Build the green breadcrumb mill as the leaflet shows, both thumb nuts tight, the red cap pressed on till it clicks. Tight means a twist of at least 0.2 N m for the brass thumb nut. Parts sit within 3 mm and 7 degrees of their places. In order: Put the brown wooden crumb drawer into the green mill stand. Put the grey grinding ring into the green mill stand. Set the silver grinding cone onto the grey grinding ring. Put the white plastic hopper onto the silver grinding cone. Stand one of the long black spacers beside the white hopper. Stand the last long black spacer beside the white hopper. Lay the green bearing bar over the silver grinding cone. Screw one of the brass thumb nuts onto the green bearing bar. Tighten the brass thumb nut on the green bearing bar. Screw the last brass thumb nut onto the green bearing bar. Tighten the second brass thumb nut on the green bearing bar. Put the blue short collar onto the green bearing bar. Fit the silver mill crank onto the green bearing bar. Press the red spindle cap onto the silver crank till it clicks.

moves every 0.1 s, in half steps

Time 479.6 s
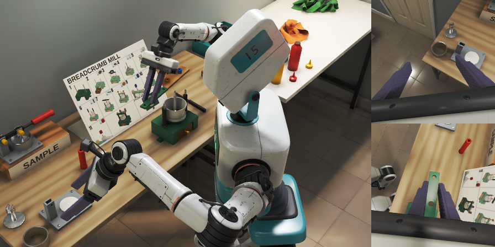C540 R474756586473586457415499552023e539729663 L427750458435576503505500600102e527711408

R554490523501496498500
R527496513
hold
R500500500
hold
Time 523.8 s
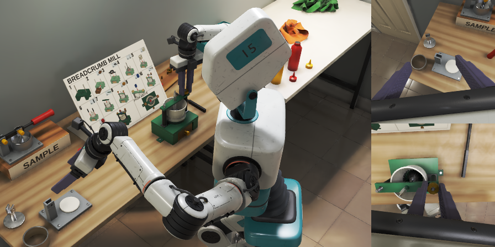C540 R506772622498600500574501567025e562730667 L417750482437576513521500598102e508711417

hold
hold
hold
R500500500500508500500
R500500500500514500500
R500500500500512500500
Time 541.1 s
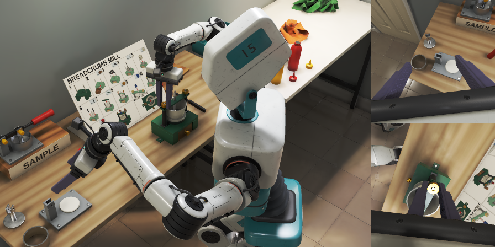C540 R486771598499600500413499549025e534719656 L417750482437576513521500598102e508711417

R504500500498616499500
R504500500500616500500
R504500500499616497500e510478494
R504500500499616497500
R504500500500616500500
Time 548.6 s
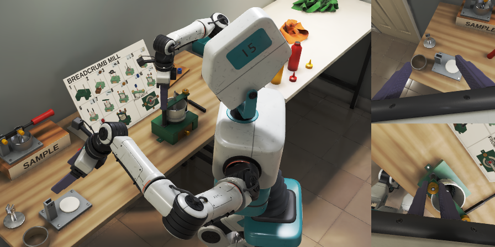C540 R486771598499600500513500599025e536713654 L417750482437576513521500598102e508711417

R504502500498616499500
R505502498499616497500
R505502498499616497500e510478490
R505502498501616498500
R505502498499616497500
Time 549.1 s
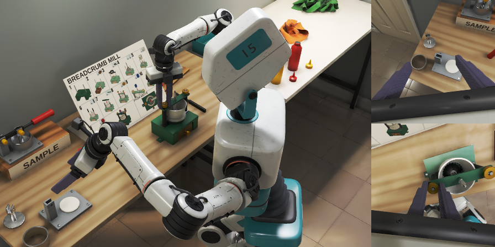C540 R486771599499600500595501532025e539708652 L417750482437576513521500598102e508711417

R504502497498614499510
R504500497498576499500e509480491
R504500497501528498500
hold
R500500500500496500500
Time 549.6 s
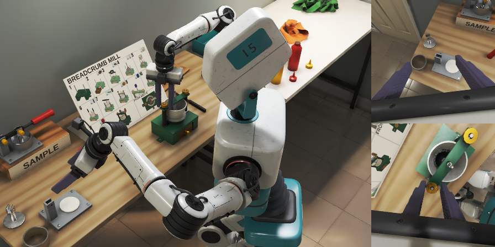C540 R487771598500600501597501476035e541704650 L417750482437576513521500598102e508711417

R499500502498460499500
R502500501500414500500
R500500500500390500500
R500500500500384500500e491520509
R497500501500382500500
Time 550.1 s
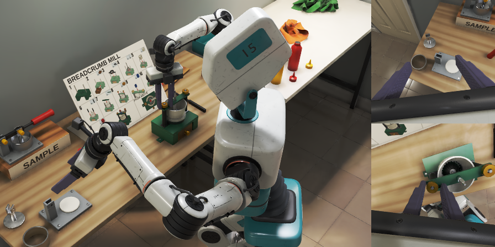C540 R487771598500600500586500550035e539709653 L417750482437576513521500598102e508711417

R500500500500382500500
R500500500500384500500
R500502500502384501500e493516505
R500502500500384500500
R500500500500384500500
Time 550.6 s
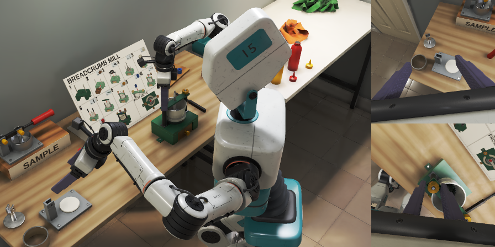C540 R487771598500600500492500600035e536714654 L417750482437576513521500598102e508711417

R500500500500384500500e493514505
R500500500500384500500
R500500500500384500500
R500500500500384500500e494516503
R500500500500384500500
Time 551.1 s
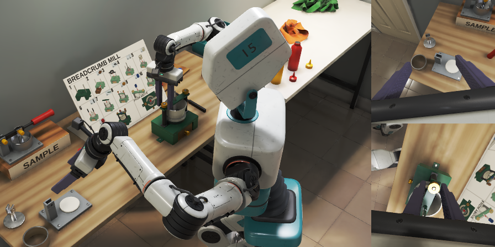C540 R487771598500600500407500536035e533719656 L417750482437576513521500598102e508711417

R500500500500384500500
R500500500500384500500e493512501
R500500500500384500500
R500500500502384501500
R500500500502384501500e491512500
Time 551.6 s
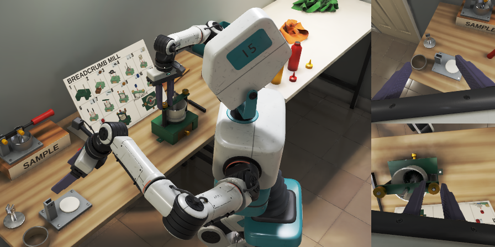C540 R487771598499600500427499432035e531724656 L417750482437576513521500598102e508711417

R500500500500384500500
R500500500501384498500
R500502500502384501500e491514500
R500500500502386501487
R500500500500424500500
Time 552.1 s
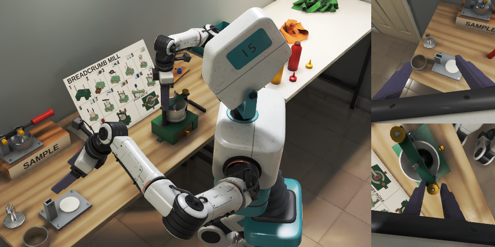C540 R487771599499600500529500404035e529728656 L417750482437576513521500598102e508711417

R498500499500470500500
R500500500
hold
hold
hold
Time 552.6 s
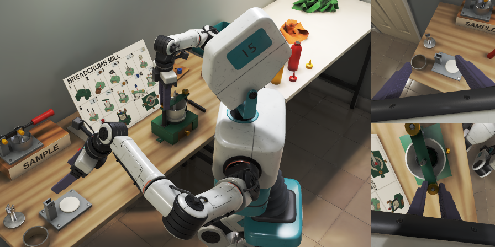C540 R487771599499600500541500409026e528728656 L417750482437576513521500598102e508711417

hold
hold
R501500498500500500494
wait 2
R501500498498550499500e505488498
R501500498498600499500
R501500498500616500500
R500500500500616500500e509484500
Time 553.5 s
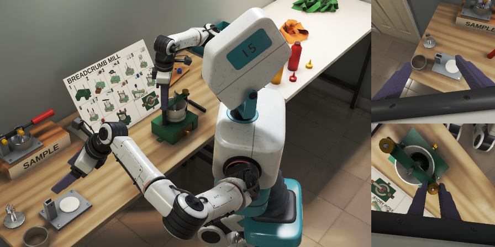C540 R487771598499600500482500402026e529726656 L417750482437576513521500598102e508711417

R500500500498616499500
R500500500498616499500
R502500501500618500500e511486501
R502500501500618500500
R501500503500616500500e512482500
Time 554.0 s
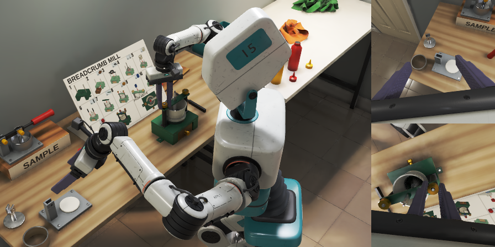C540 R486771598500600500404500473025e531722656 L417750482437576513521500598102e508711417

R503500504500616500500
R504500502500616500500
R504500500500616500500e511482497
R504500500498616499500
R504500500498616499500
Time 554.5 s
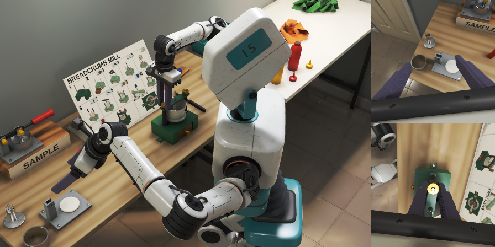C540 R486771598499600500434499575025e534717655 L417750482437576513521500598102e508711417

R504500500499616497500e510478494
R504500500499616497500
R504500500501616498500
R504500500501616498500
R504500500498616499500e513478493
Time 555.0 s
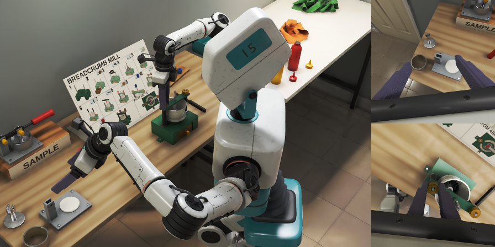C540 R486771598499600500539500592025e537713654 L417750482437576513521500598102e508711417

R504500500498616499500
R504500500498616499500
R504500500501616498500
R504500500501618498500e511474488
R503500499499610497510
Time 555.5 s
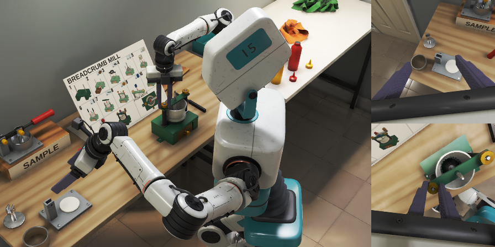C540 R486772599499600500600501505025e540707652 L417750482437576513521500598102e508711417

R503500499498566499500
R503500499500522500500
hold
R500500500501490498500
R500500500500450500500
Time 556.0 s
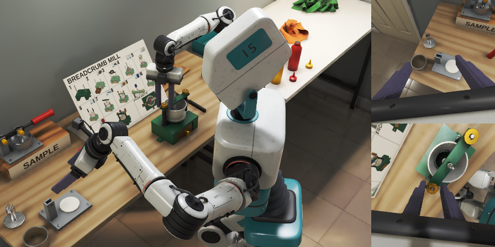C540 R487772598500600500598500478035e540705651 L417750482437576513521500598102e508711417

R500500500500408500500e493516508
R500500500500388500500
R500500500500386500500
R500500500500386500500e491518509
R500500500500384500500
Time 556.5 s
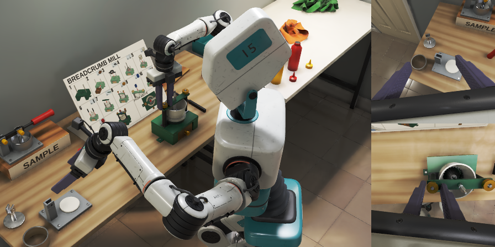C540 R487771598500600500571500571035e538711653 L417750482437576513521500598102e508711417

R500500500502384501500
R500502500502386501500e493516505
R500500500500386500500
R500500500500386500500
R500500500500386500500e493516505
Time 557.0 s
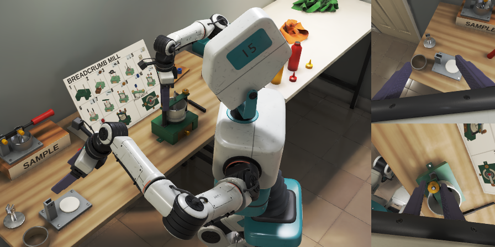C540 R487771598499600500468500595035e535716655 L417750482437576513521500598102e508711417

R500500500500384500500
R500500500500384500500
R500502500500386500500e492516502
R500500500502386501500
R500500500502386501500
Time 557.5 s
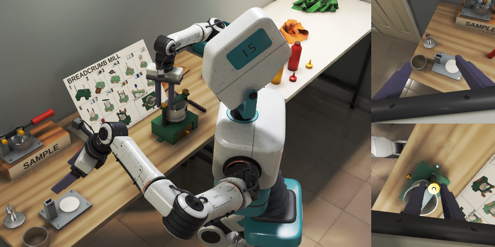C540 R487771598499600500401499514035e533720656 L417750482437576513521500598102e508711417

R500500500501386498500e492514502
R500500500501386498500
R500500500500384500500e493512501
R500500500500384500500
R500500500500386500500
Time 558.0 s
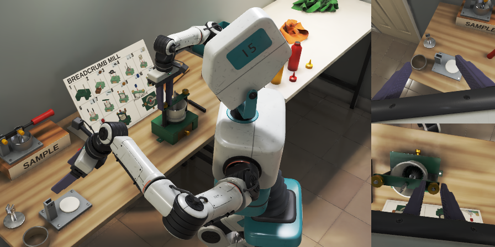C540 R487771598500600500443499418035e531724656 L417750482437576513521500598102e508711417

R500502500502386501500e493514501
R500500500502386501500
R500500500500394500477
R500500500500434500500e495504497
R500500500500478500500
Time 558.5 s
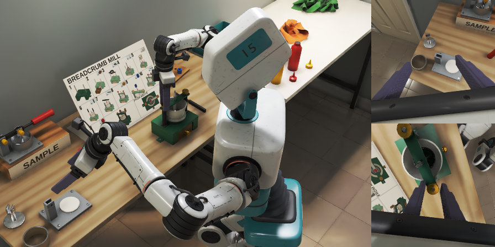C540 R487772598500600499533500406035e529728656 L417750482437576513521500598102e508711417

hold
R500500500500500500500
hold
R501500498500508500500
R501500498500546500500
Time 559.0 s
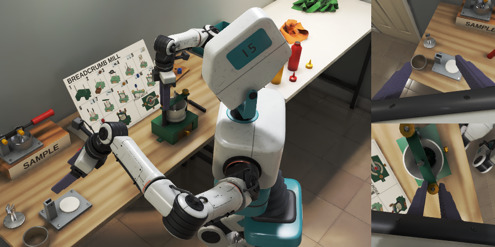C540 R487771599499600500532500405026e529728656 L417750482437576513521500598102e508711417

R501500498500586500500
R501500498500604500500e507484499
R500500500498606499500
R500500500498606499500
R500500500500608500500e509486500
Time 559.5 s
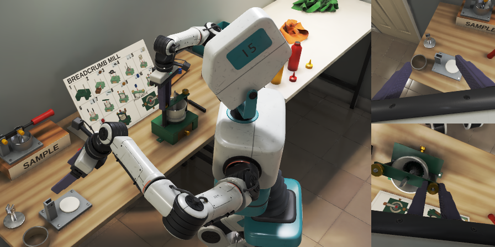C540 R487771598500600500443500418026e530725656 L417750482437576513521500598102e508711417

R502500501500608500500
R502500501500606500500e512482500
R502500501500606500500
R504500502500608500500
R504500502500608500500
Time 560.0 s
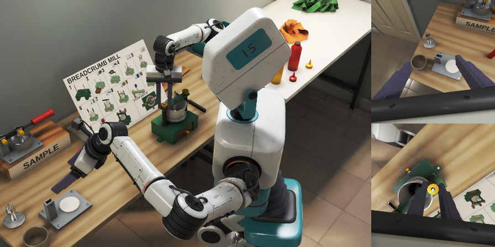C540 R486772598499600500400499507026e532720656 L417750482437576513521500598102e508711417

R504500502498606499500e512484500
R504500502498606499500
R505500503500606500500
R506500501501606498500e509484496
R503500499501608498500
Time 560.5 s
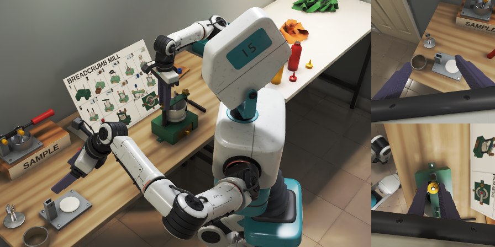C540 R486772598499600500455500589025e535716655 L417750482437576513521500598102e508711417

R503500499498608499500
R503500499498600499500e509482496
R503500499498562499500
hold
hold
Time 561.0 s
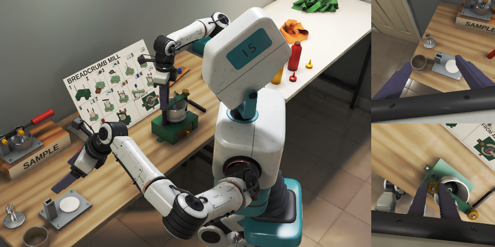C540 R486772598499600500521500598025e536713654 L417750482437576513521500598102e508711417

hold
R503500499500520500500
R503500499500540500500
R503500499498548499500
R503500499498550499500
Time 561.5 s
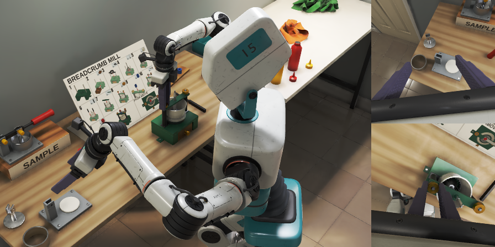C540 R486772598499600500543500590025e537712654 L417750482437576513521500598102e508711417

R502500501498550499500
R499500502501546498500
R499500502501534498500e505488496
R501500503500522500500
R502500501502518501500
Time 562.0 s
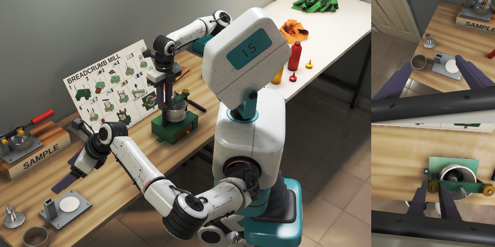C540 R487772598500600499572501569026e538710653 L417750482437576513521500598102e508711417

R502500501502516501500
R501500503500516500500
R501500503500518500500
R501500503501528498500
R502500501501540498500
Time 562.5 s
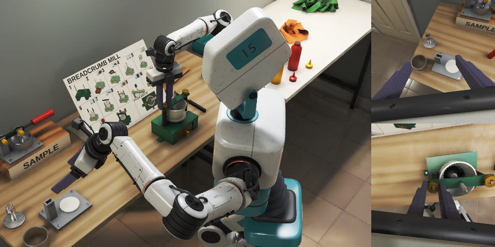C540 R486772598499600500585501553026e538709653 L417750482437576513521500598102e508711417

R502500501500546500500
R504500502500546500500
R504500502500548500500
R500500500500494500500
hold
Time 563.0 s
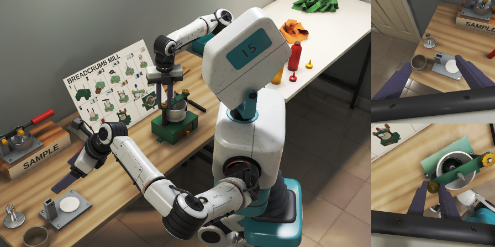C540 R486772598499600500596501528026e539709653 L417750482437576513521500598102e507711417

hold
hold
hold
R500500500500508500500
R500500500500514500500
R500500500500512500500
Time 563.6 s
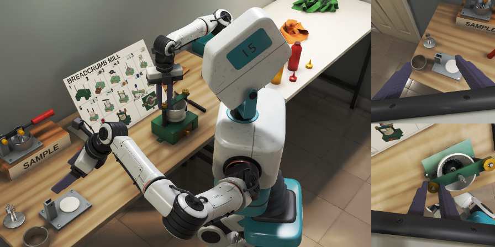C540 R486772598499600500596501529025e539709653 L417750482437576513521500598102e508711417

hold
hold
R500500500500502500510
hold
hold
hold
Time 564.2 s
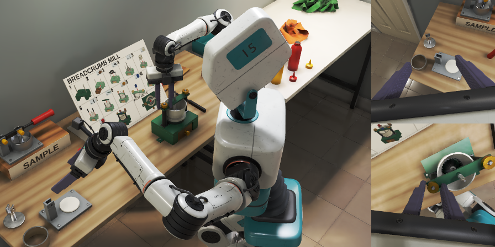C540 R486772598499600500596501526035e538709653 L417750482437576513521500598102e508711417

hold
hold
R500478500
R500454500
R502436501
R500430500e509472484
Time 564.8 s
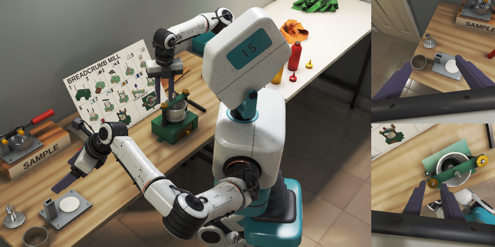C540 R486763598499600500597501526035e539706651 L417750482437576513521500598102e508711417

R500440500
R500458500
R500478500
hold
hold
